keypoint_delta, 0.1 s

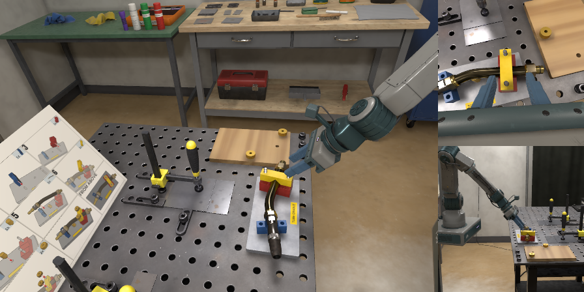R 147 519 559, -60 76 26, 37 -2 93, 47. Base. Camera 626, -5 62 78, 100 8 0

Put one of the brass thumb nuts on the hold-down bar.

R498487513508506494503505496 B500500500
